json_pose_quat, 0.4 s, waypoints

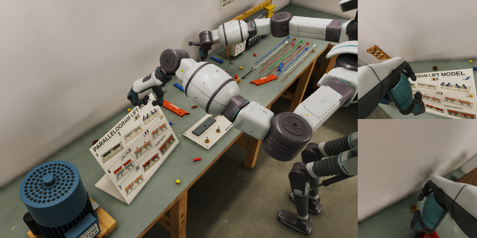R 980 -134 33, -1 1 -100, 47 -88 -1, 18, tips 24 31 133, 25 85 135, 8 54 93. L 662 739 344, 0 0 -100, -78 -63 0, 25, tips 24 -27 133, 25 -89 135, 9 -55 93. Base. Camera -5 1363 1085, 47 -58 -67, -78 -63 0
{"right": {"position": [0.980, -0.134, 0.033], "rotation": [0.004, -0.970, -0.243, 0.003], "gripper": 0.018, "thumb": [0.024, 0.031, 0.133], "index": [0.025, 0.085, 0.135], "middle": [0.008, 0.054, 0.093]}, "left": {"position": [0.662, 0.739, 0.344], "rotation": [0.000, -0.903, 0.430, 0.000], "gripper": 0.025, "thumb": [0.024, -0.027, 0.133], "index": [0.025, -0.089, 0.135], "middle": [0.009, -0.055, 0.093]}, "base": [0.000, 0.000, 0.000]}

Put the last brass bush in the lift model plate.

{"right": {"position": [0.981, -0.139, -0.003], "rotation": [-0.002, -0.970, -0.243, -0.002]}, "left": {"position": [0.662, 0.738, 0.345], "thumb": [0.025, -0.027, 0.133]}}
